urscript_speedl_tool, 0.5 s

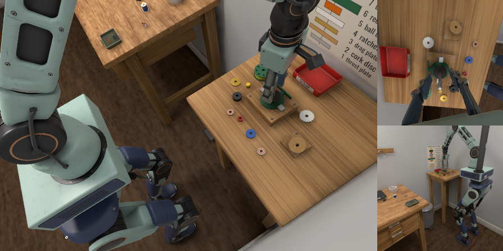R 128 569 391, -1 100 0, -62 -1 -79, 54. Base. Camera 1479, -17 87 46, 98 19 0

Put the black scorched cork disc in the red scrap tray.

speedl(in_tool([-0.001, 0.000, 0.029, 0.00, 0.00, 0.00]), a=5)
rq_move(155)
set_base([0.000, 0.000, 0.000])
